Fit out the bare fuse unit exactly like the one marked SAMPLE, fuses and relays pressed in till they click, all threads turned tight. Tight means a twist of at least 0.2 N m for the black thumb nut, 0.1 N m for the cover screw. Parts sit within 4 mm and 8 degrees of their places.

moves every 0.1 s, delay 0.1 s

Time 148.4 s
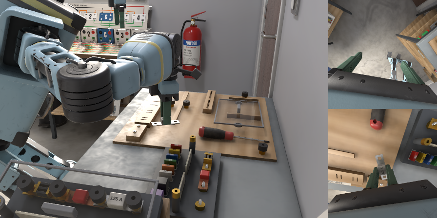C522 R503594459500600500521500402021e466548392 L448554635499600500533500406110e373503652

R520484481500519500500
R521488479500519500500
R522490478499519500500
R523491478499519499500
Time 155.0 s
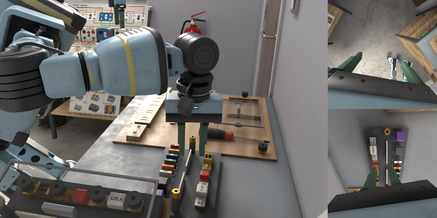C522 R516587403500600500400500499031e442539381 L448554634499600500533500406110e373503652

R481504547501481500500
R481504547501482500500
R482504548500482500500
R483505549500482501500
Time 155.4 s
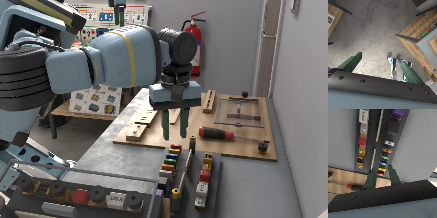C522 R507589424500600500404500471031e442539381 L448554634499600500533500406110e373503652

R485505549501482501500
R486504549501482500500
R487504549500481500500
R488505549500481500500e534514516
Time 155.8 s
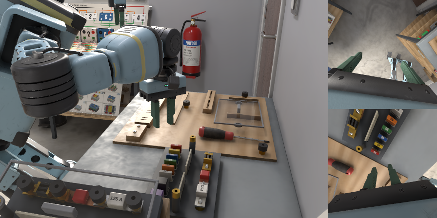C522 R500591445500600500416500446031e451542384 L448554634499600500533500406110e373503652

R490505550500482500500e538512522
R491504550500482500500
R492504550500482501500
R493505550500482501500
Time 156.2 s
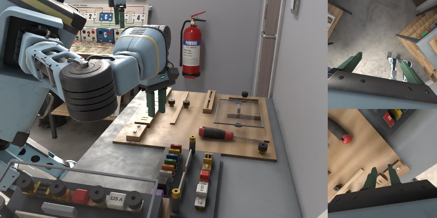C522 R495593467500600500434500425031e467548393 L448554634499600500533500406110e373503652

R496505551501482500500
R498504551501482500500
R501504551500482500500e534509548
R505504550500482500500e529505547
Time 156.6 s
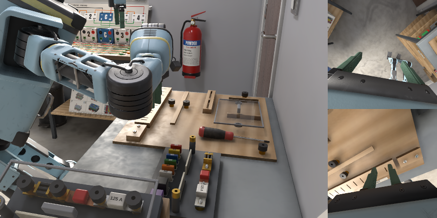C522 R493594489500600500457500410031e484555411 L448554634499600500533500406110e373503652

R510504549500482500500e525497546
R515504548500481500500e521494544
R519503543500482500500e516497540
R522502538501485499500e512497537
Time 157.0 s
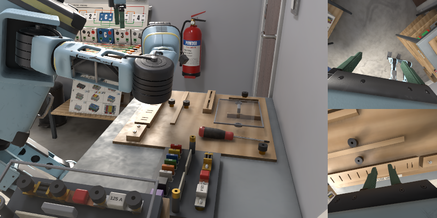C522 R498596510499600499484499401031e495555432 L448554634499600500533500406110e373503652

R520502528501488499500e508498528
R516502519501491500500
R510501510500495500500
hold
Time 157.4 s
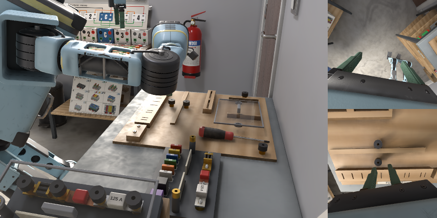C522 R506597521500600500500500400031e499554445 L448554635499600500533500406110e373503652

hold
hold
R500500500501500500511
hold
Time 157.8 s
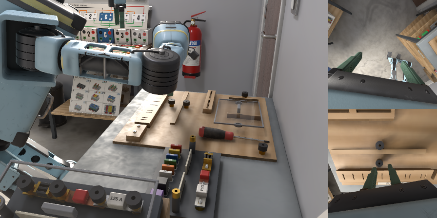C522 R506597521500600499501499400034e499554446 L448554634499600500533500406110e373503652

hold
hold
R503511504
R505522507
R504523506
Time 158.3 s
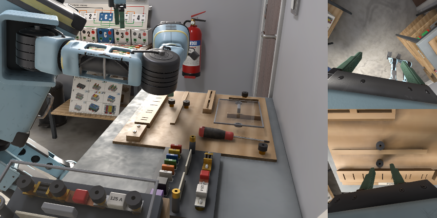C522 R507599522500600500501500400042e499555446 L448554634499600500533500406110e373503652

R502517502
R501509500
hold
R500500500
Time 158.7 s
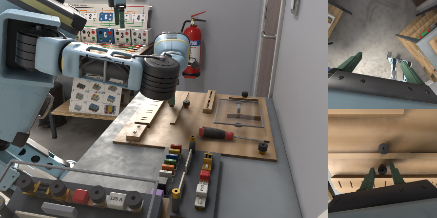C522 R508606524500600500501500400042e499559447 L448554634499600500533500406110e373503652

hold
R500500500500500500477
hold
hold
hold
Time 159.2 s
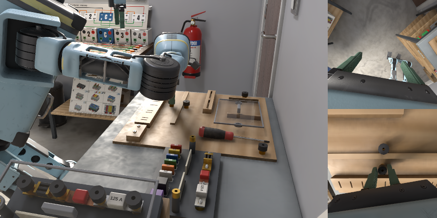C522 R508606524500600500501500400024e498559447 L448554634499600500533500406110e373503652

hold
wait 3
R500484500
R500468499500499500500
R504458493500495500500
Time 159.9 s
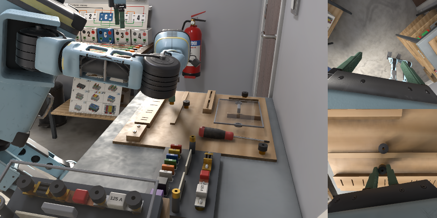C522 R508602524500600500501500400023e499558447 L448554634499600500533500406110e373503652

R510458483499491500500e500468486
R519469469499487500500e497470476
R526483459500483500500e492484465
R529493453500482500500
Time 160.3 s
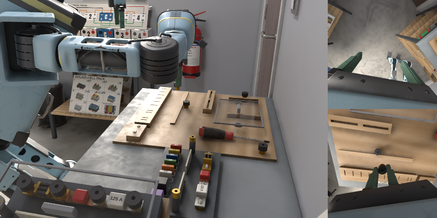C522 R514587514500600500517499401023e499546442 L448554635499600500533500406110e373503652

R530495452500482500500
R529498452500482500500
R530499453500482500500
R530499453499482500500
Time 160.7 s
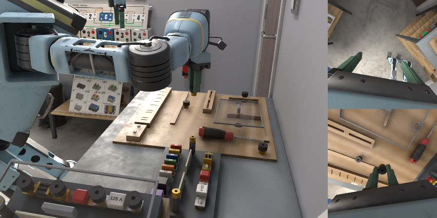C522 R527585493500600501543500410023e494545427 L448554635499600500533500406110e373503652

R528498452499482500500
R525498450500482499500
R521498448500482499500
R516498446500482500500
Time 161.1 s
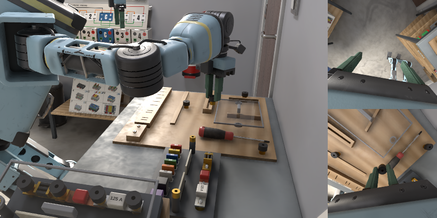C522 R539585472500600500565500424023e489545417 L448554635499600500533500406110e373503652

R511498445499482500500
R505499445499481500500e481495476
R500499445500481500500
R494498445500482500500
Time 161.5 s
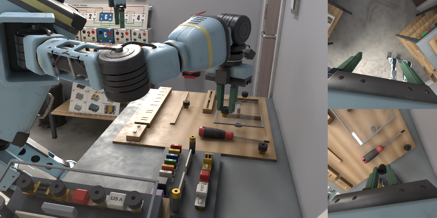C522 R543584448500600500584500445023e482544407 L448554635499600500533500406110e373503652

R489498445500482500500
R484498447500482500500
R480498448500482500500
R478499449499482500500
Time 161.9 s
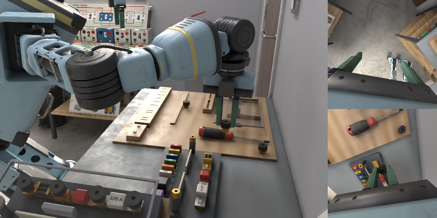C522 R538583425500600501595500469023e470543395 L448554634499600500533500406110e373503652

R478499449500482500500
R478499449500482500500
R478499448500482500500
R478502449499482501500
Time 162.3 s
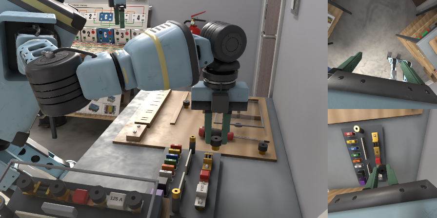C522 R529582402501600501600499496023e456543386 L448554634499600500533500406110e373503652

R479508451499482501500
R484518462500485500500
R489527475500488500500
R495527489500493500500
